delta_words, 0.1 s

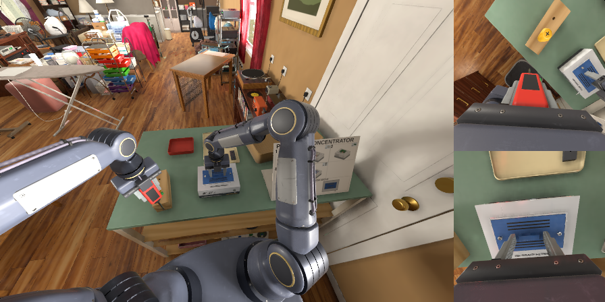R -43 636 429, 0 100 0, 99 0 13, 57. L -250 462 237, 0 100 0, 66 0 75, 42. Base. Camera 737, 0 74 68, 100 0 0

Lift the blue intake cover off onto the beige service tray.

R down 5 away 1 tipaway 0 L up 1 close 13 B500500500
